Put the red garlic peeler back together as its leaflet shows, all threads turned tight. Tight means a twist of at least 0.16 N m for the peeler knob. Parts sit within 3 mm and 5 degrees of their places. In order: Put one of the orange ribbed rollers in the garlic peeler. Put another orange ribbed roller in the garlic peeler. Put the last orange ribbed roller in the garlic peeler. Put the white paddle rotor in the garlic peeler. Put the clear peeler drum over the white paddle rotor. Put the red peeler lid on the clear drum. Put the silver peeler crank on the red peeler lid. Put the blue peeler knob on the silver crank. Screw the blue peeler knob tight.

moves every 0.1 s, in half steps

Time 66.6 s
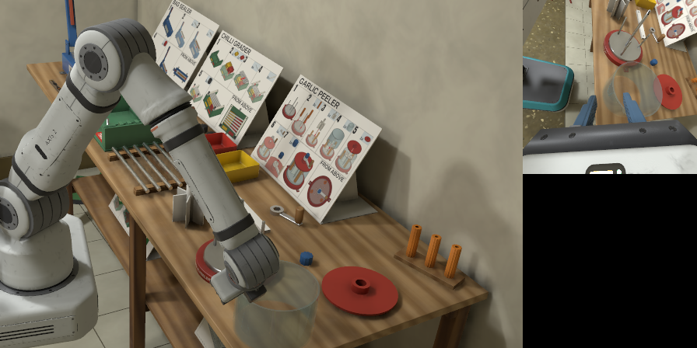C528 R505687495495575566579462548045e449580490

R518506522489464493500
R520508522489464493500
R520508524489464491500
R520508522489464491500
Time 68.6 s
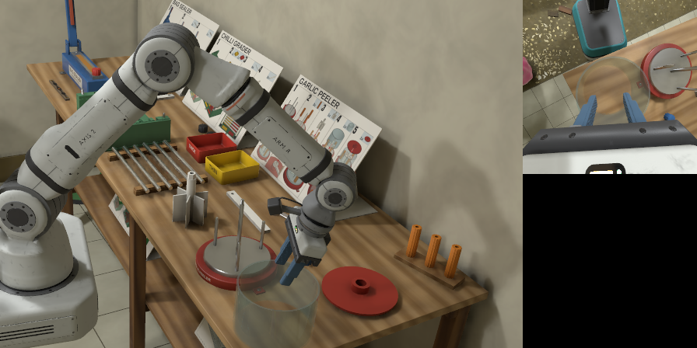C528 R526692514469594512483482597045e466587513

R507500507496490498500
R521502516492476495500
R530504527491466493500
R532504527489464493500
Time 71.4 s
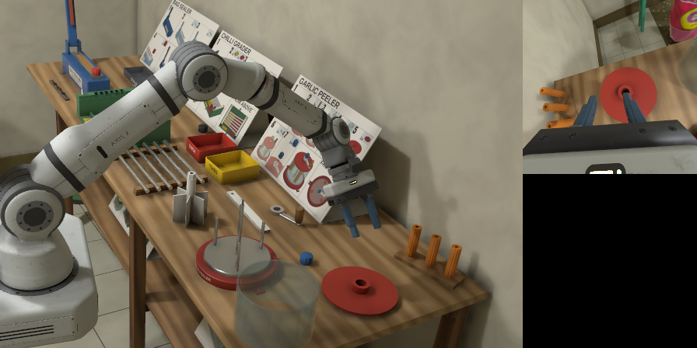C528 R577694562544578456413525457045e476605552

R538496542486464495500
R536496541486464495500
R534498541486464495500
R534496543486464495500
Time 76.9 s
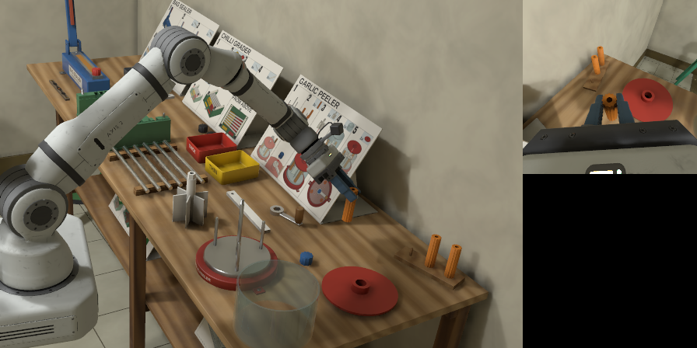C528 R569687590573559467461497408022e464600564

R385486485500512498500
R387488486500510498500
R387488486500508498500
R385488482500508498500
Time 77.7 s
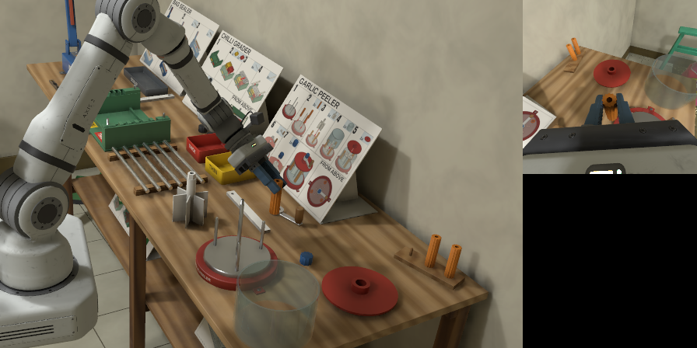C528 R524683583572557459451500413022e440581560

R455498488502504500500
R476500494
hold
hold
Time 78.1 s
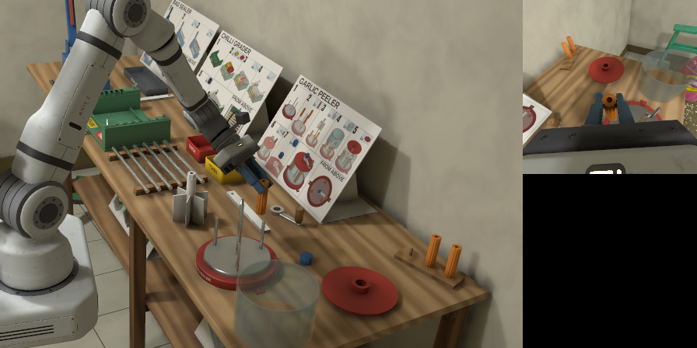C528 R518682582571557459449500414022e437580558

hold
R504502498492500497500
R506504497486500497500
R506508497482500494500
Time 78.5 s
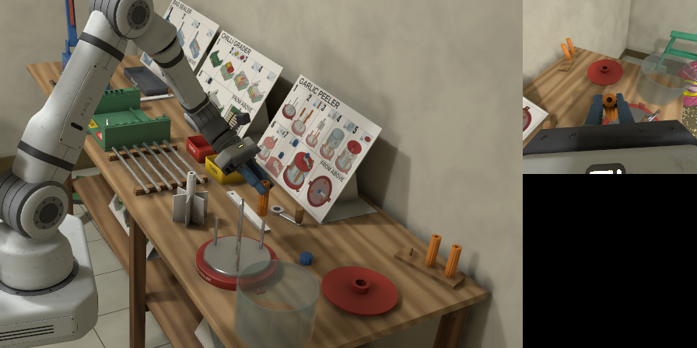C528 R519683581572554455449496414022e438581560

R504508496482500494500
R504508496486500497500
R504510498
R502510498
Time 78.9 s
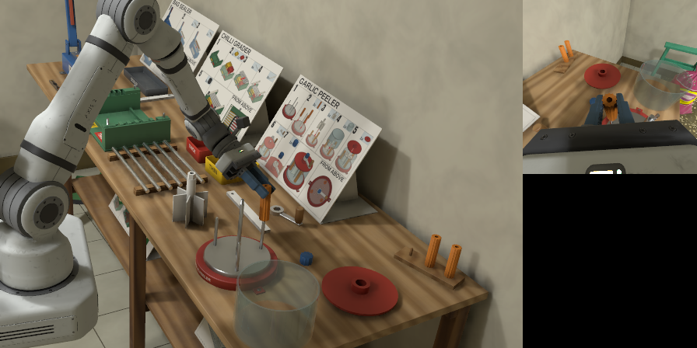C528 R520685581573548451449490415022e440584564

R500510498
R500508496
R501506492
R501502488508500501500
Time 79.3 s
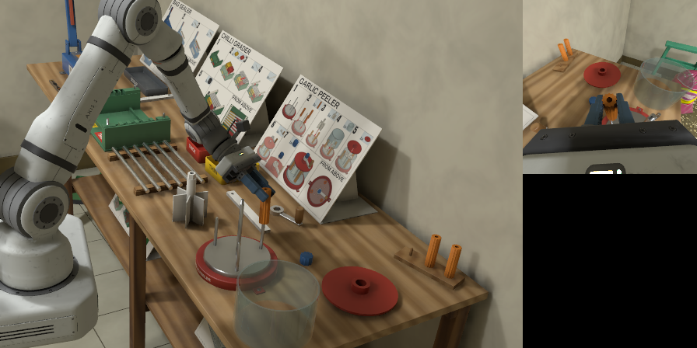C528 R520687580573549452449491414022e441585565

R503502486516500503500
R503504486518500506500
R503506490516500503500
hold
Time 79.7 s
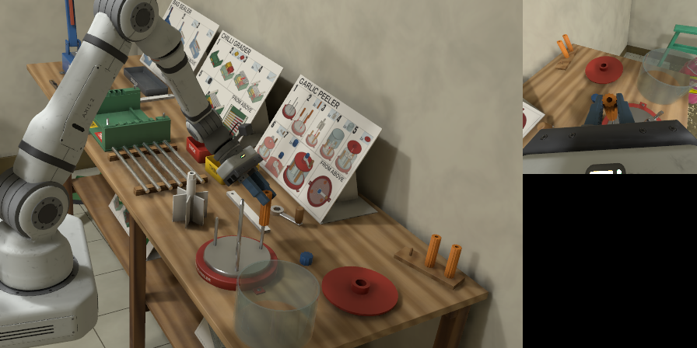C528 R521688578571557459450500414022e440582560

hold
R500500498500500500500
hold
hold
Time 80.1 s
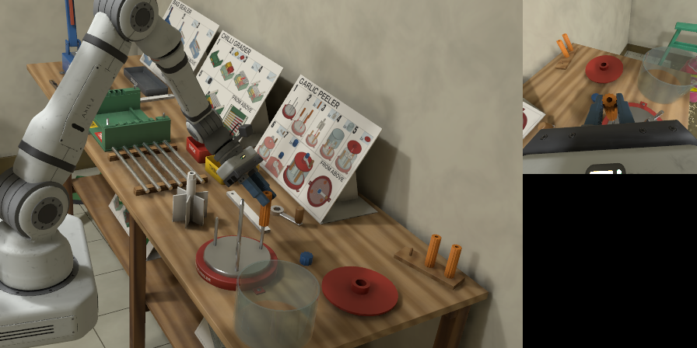C528 R520688578571557459450501414022e440581559

R500516500
R500534500
R500552500
R500556500
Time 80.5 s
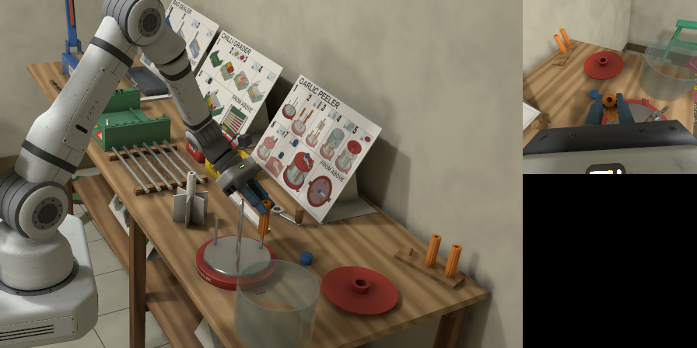C528 R521696578571557459450501414022e443585563

R500554498
R500548498
R500536498
R500522500
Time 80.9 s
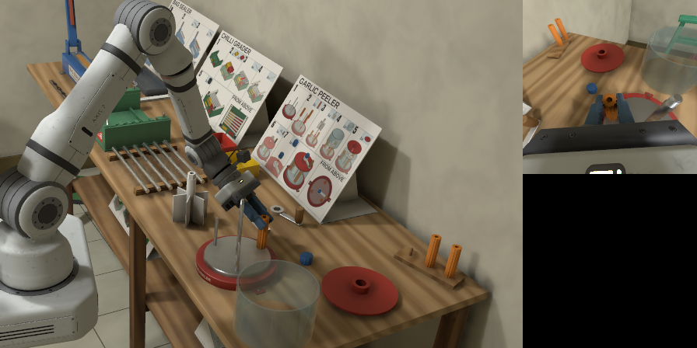C528 R521705578571557459450501414022e448590568

R500510500
R500504500500500500517
hold
hold
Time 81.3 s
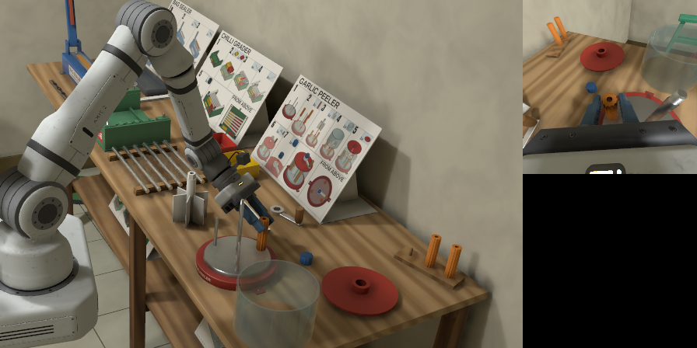C528 R521706578571557459450501414035e449591568

hold
hold
hold
R489486505
R477470512
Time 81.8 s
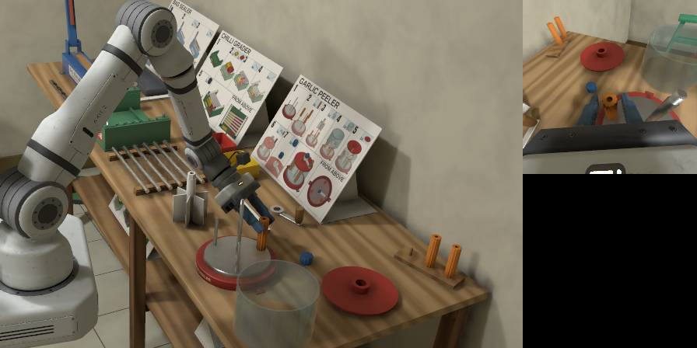C528 R520705578571557459450501414039e448591568

R466454519
R466448523
R478452526
R498462526498498502500
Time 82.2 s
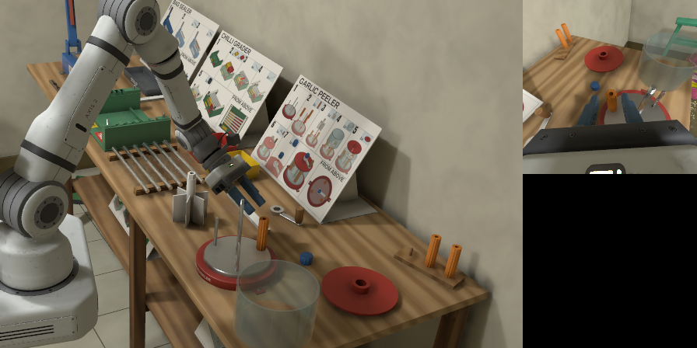C528 R514695583571557459450501413039e440585566

R530472525498496502500
R560482526500494502506
R586490522500492500500
R603494517498492500500
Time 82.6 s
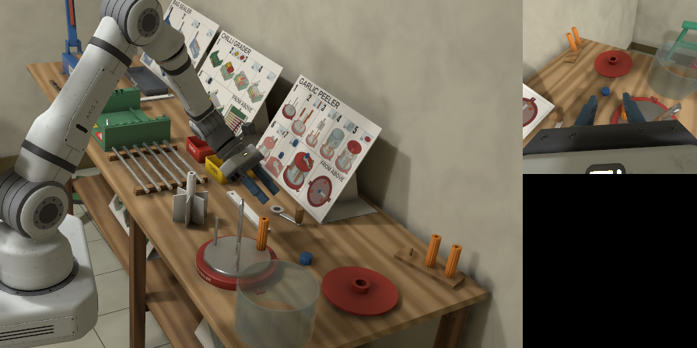C528 R524691588572558461453500412045e443586565

R609496512498492502500
R612494508500492504500
R612494504500492502500
R612496502500490502500
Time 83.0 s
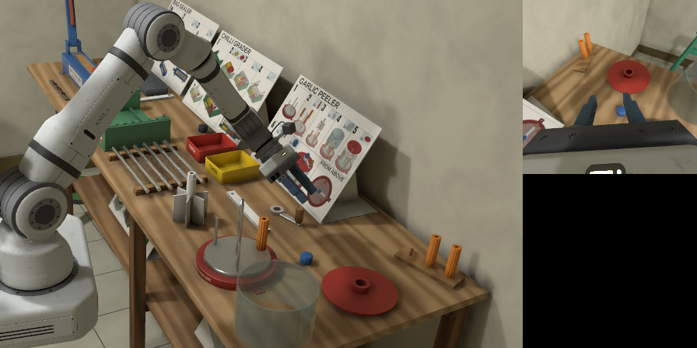C528 R548689590573559464458497409045e454593565

R614498502500490502500
R614498500502488500500
R615500496502488498500
R613500494500488498500
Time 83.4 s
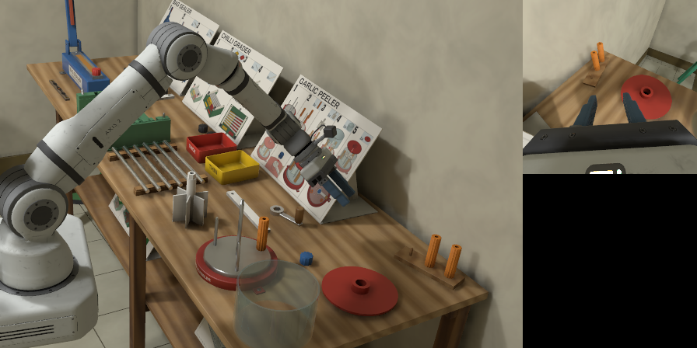C528 R571689589574560470465497407045e466601563

R613500492500488498500
R613500492502486498500
R613502490504484496500
R611506490505482494500
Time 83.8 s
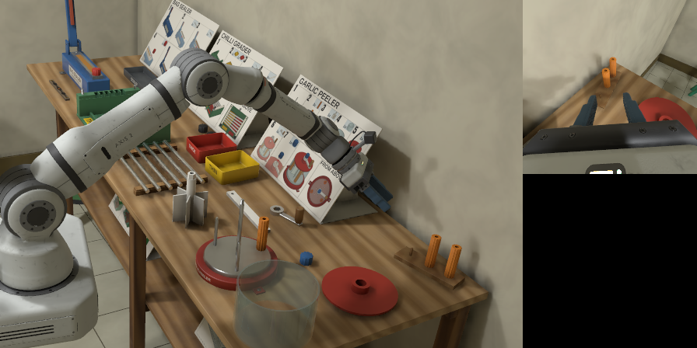C528 R595689588577559477473498404045e477613560

R599516489503484494500
R581524489502488496500
R557528491
R535524495500496498500
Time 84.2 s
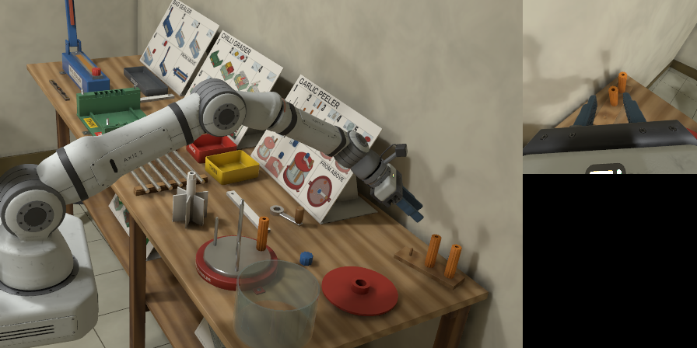C528 R612694585580558484481500402045e487627557

R514514497
R504504498
R500500500
hold
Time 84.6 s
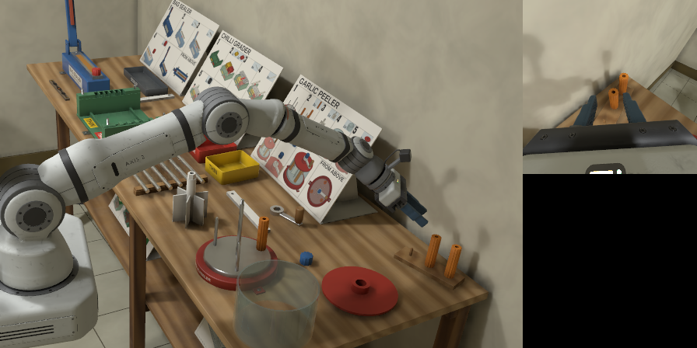C528 R614696585581557485482500402045e488630557

R500502500
R509514495
R519530490
R529542487
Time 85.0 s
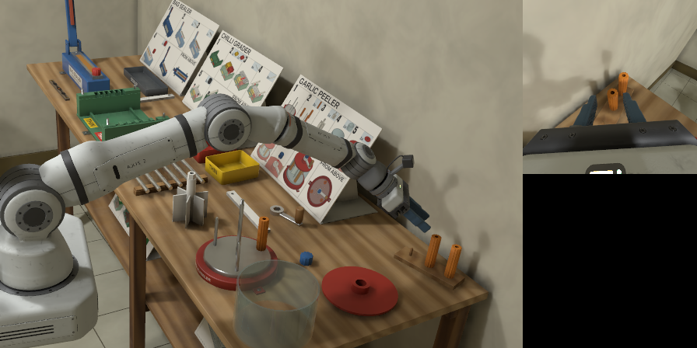C528 R617700584580558485482500402045e489633557

R533546487
R531542489
R529536491
R523526494
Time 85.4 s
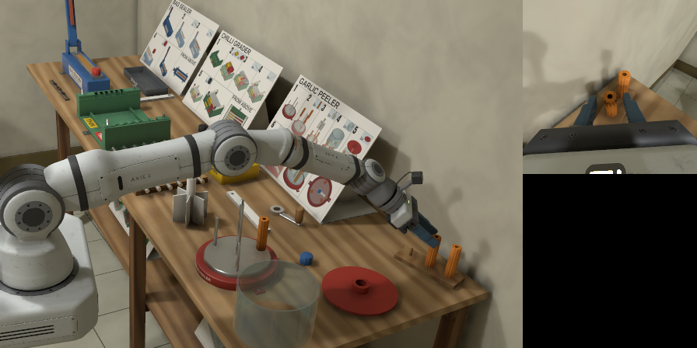C528 R623708581580558485482500402045e494647556

R518520496
R510510499
hold
hold
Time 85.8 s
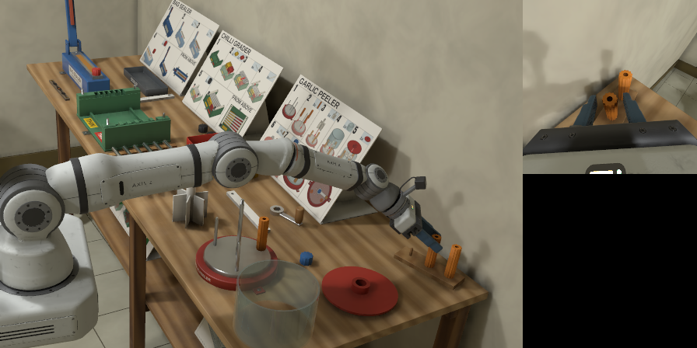C528 R625710581580557485482500402045e495653556

R500498500500500500460
R500500500500500500460
R500500500500500500460
hold
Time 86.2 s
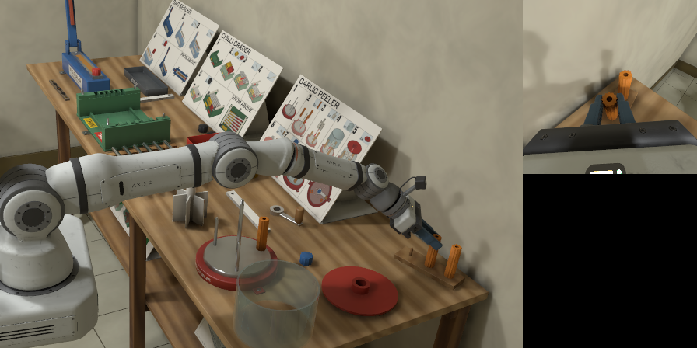C528 R625710581581557485482500402023e495653556

hold
hold
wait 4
R498482500
R498464500
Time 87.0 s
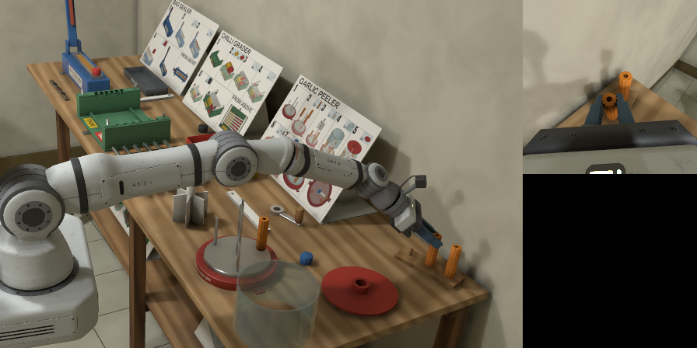C528 R625708581581557485482500402022e495653556

R500450500
R498446500
R486446499500504502500
R466444497498508504500
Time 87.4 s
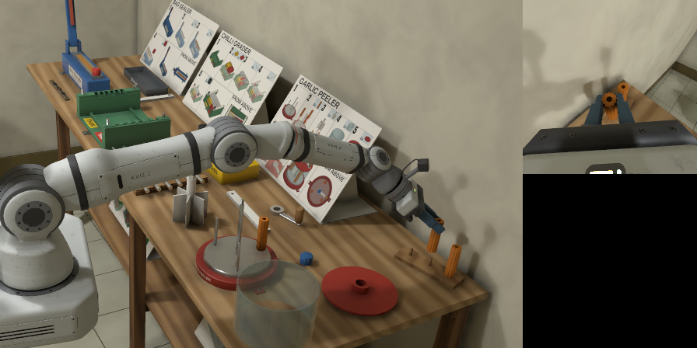C528 R623697581580558484480499402022e493644555

R442454495495514506500
R423464491495518508500
R409472486495518508500
R401474483495518506500
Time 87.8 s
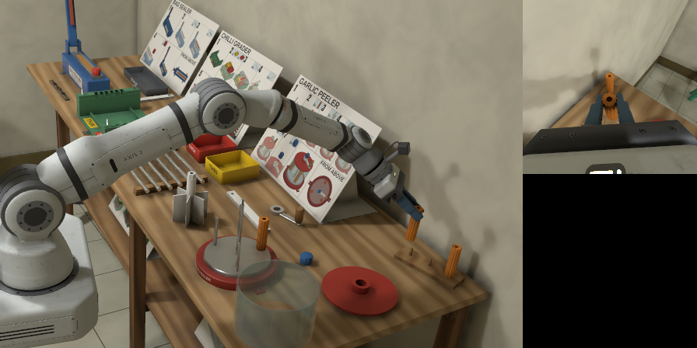C528 R607690579575561473470495405022e486625557

R393478482496516504500
R389478482496516504500
R387476480496514502500
R387478480498512502500
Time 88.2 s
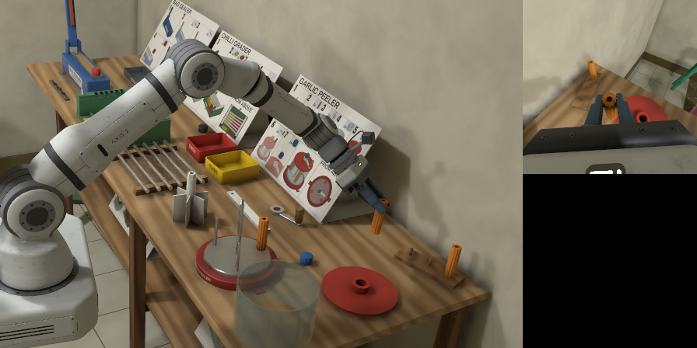C528 R584685575571560465460493408022e474606557

R388480478498510502500
R388480478500510502500
R386482476500510500500
R386482474500508498500
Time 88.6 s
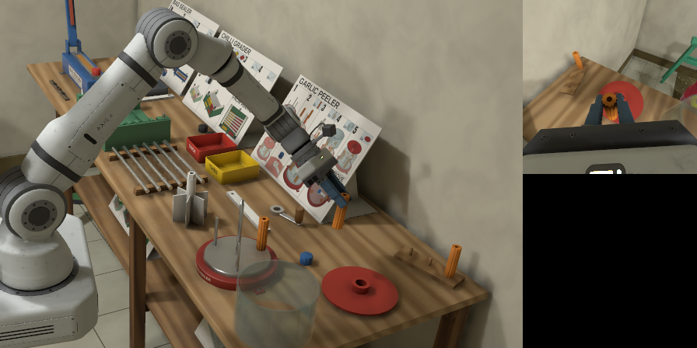C528 R561682571569560460455493411022e460591554

R388484472498508498500
R390484472498508498500
R390486470498506498500
R388486470500506496500
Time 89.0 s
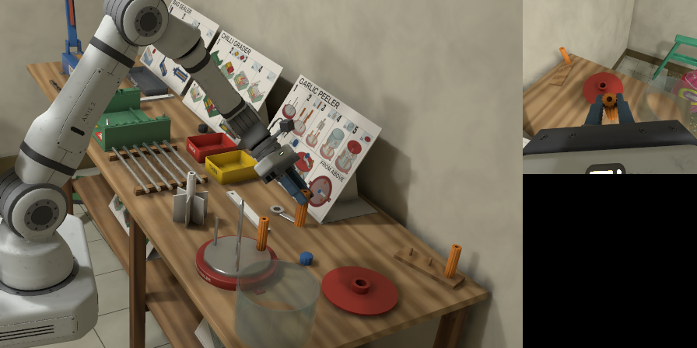C528 R538678565569558457451494413022e446580550

R388486468500506496500
R391490466498504496500
R393496464500504496500
R395504464
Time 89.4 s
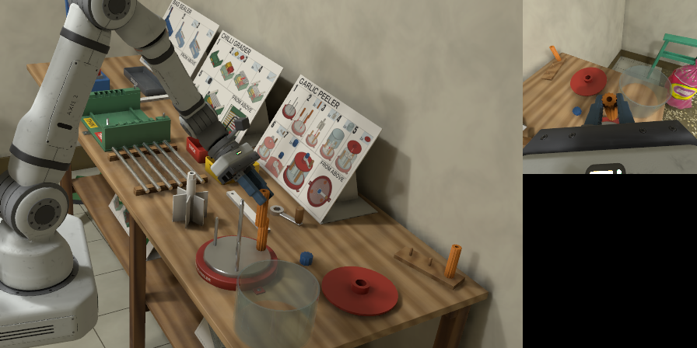C528 R515677558570556456449496414022e432573545

R405514467504502498500
R418522470504500498500
R442524479504500500500
R463520487504500502500
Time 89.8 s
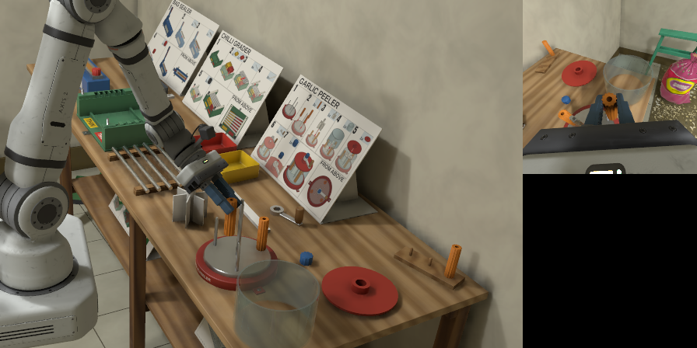C528 R500681553571556458449499414022e425569541

R482512494
hold
hold
R500500500
R502500500
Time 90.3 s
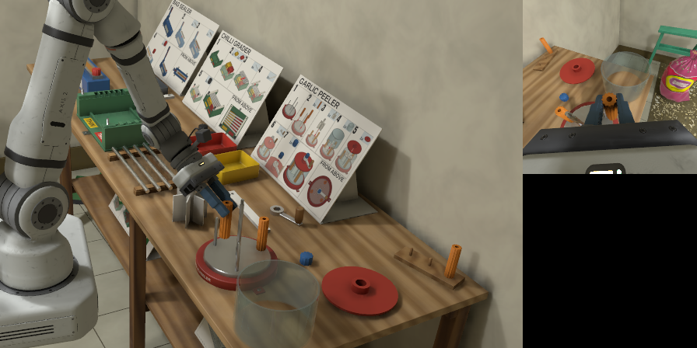C528 R498682552570557458449500414022e424569541

R513502507496500502500
R529504513491500505500
R537506515487500507500
R539508516485498509500
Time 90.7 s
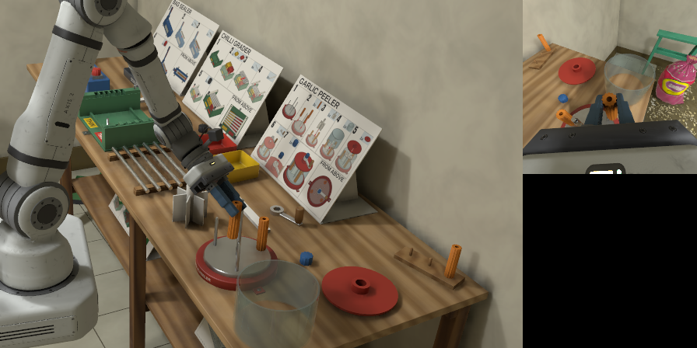C528 R504683555568557454449492414022e428571544

R529512513489498507500
R521516510494500503500
R510516505
R502512500
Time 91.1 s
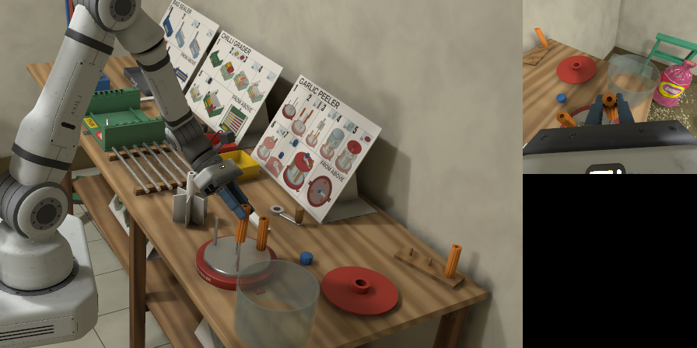C528 R508686556567557452450486415022e434574549

R498508496
R495504491502500498500
R495502491509500495500
R493502489515500491500
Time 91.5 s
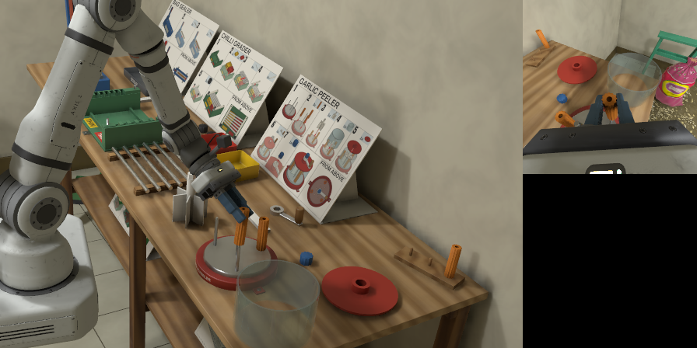C528 R507687555569557455450492414022e434574549

R493504489517500491500
R495506491515500493500
R496504496508502497500
hold
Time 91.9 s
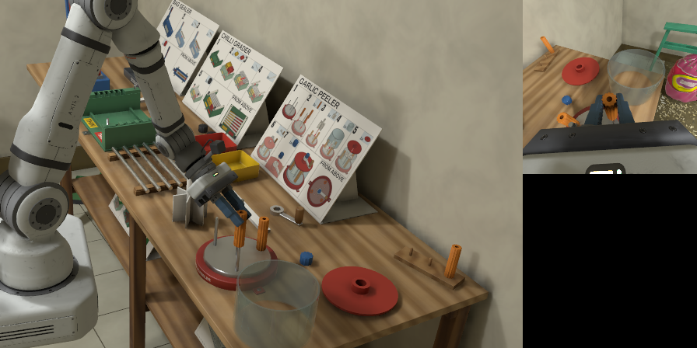C528 R506688554571557459449502414022e433573546

R500500500500500500500
hold
hold
R500516500
R500534500
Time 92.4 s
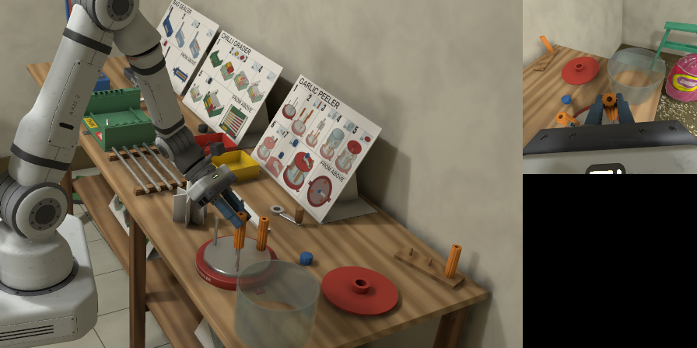C528 R506690554571557460450502414022e433574547

R500550500
R498556500
R498554500
R498548500
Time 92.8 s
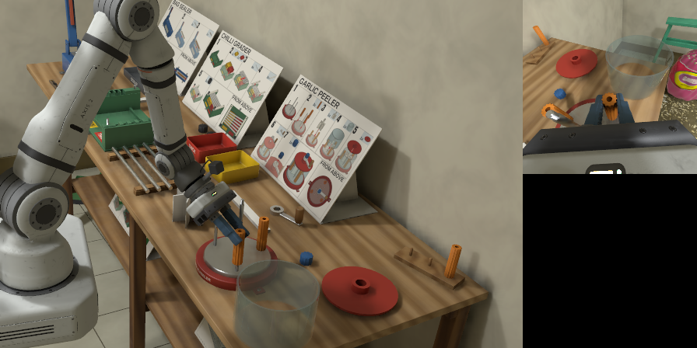C528 R507702554571557460450502414022e441580555

R498536500
R498524500
hold
R498502498500500500517
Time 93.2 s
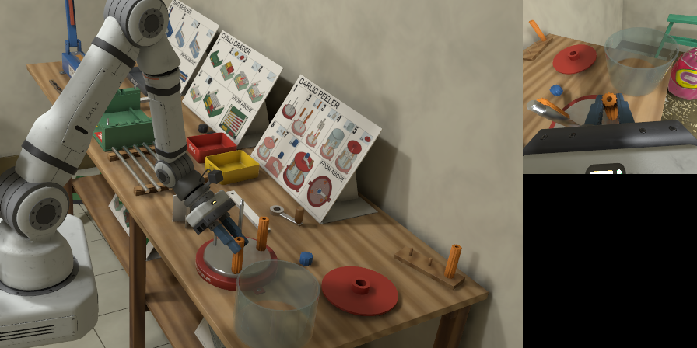C528 R507706554572557460450502414022e445584559

hold
hold
hold
hold
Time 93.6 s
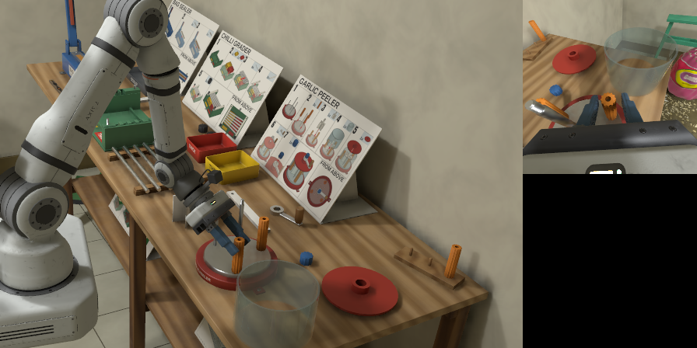C528 R506706554572557460450502414039e445584559

hold
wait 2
R491486507
R479472512
R468456519
